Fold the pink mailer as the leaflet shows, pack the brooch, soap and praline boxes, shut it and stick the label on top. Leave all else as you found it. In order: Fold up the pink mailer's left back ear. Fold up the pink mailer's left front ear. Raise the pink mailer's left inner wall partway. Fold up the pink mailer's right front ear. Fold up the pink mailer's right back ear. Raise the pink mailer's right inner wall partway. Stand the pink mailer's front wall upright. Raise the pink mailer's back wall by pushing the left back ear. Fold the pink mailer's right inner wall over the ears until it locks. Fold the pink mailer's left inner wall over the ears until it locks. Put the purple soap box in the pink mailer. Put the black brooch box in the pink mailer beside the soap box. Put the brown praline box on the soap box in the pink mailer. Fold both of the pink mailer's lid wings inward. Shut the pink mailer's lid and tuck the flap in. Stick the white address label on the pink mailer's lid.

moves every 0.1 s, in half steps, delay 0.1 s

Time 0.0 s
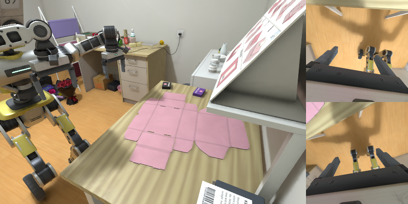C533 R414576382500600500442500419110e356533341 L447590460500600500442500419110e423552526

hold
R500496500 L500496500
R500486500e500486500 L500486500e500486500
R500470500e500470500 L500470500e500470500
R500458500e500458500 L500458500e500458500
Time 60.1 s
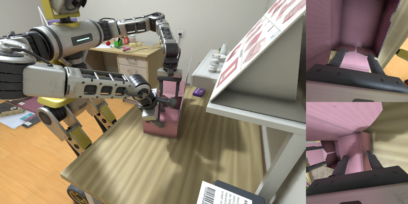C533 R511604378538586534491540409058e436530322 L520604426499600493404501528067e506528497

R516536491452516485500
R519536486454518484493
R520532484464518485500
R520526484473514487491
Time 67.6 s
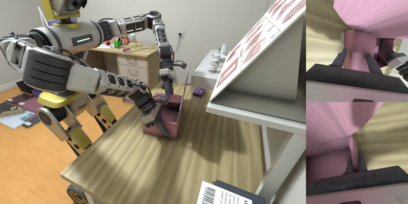C533 R516617372555583486475499403009e447535331 L521604421517587453465460415059e502526511

L521536500535482463500e522510433
L524532503533480463492e519506424
L522528504525484470500e514508433
L523526506516488477492
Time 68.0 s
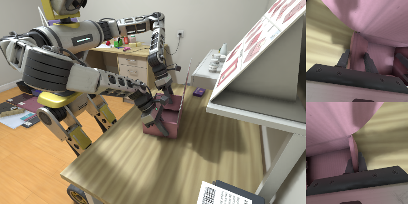C533 R516617372555583486475500403009e447535331 L525611421543587477470489405043e506528497

L523524508512488478500
L521522508511490480500
L511514503
L504506501501498498500
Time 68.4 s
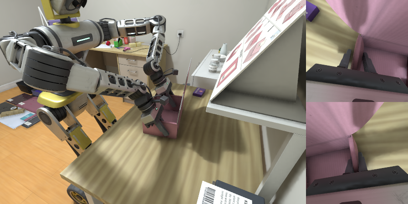C533 R516617372555583486475500403009e447535331 L529615423556582486476499403035e507531491

hold
hold
L504502507506500498491
L506502513508500498473
hold
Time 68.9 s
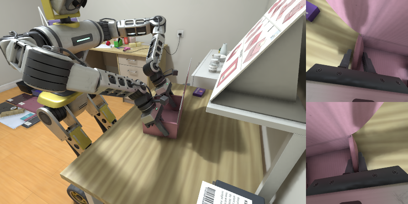C533 R516617372555583486476500403009e447535331 L529615422556582486476501403024e507531491

L505506509506500500500
hold
L503508503
L503514503
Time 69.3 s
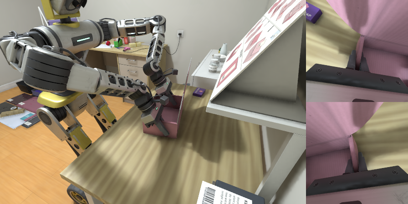C533 R516617372555583486476500403009e447535331 L529614424557581487475501403009e507531491

L503520503
L502526501
L503530503506498500500e502526491
L504532507516498497500e503528480
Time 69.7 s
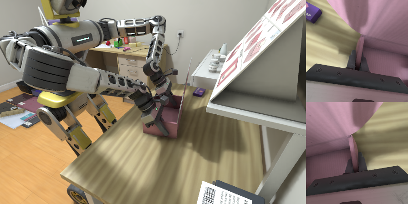C533 R516617372555583486476500403009e447535331 L529615424557581487475501403010e507533491

L503532512526498497504e503520466
L504534515532498495500
L505534517532498495509
L504530515522496498500
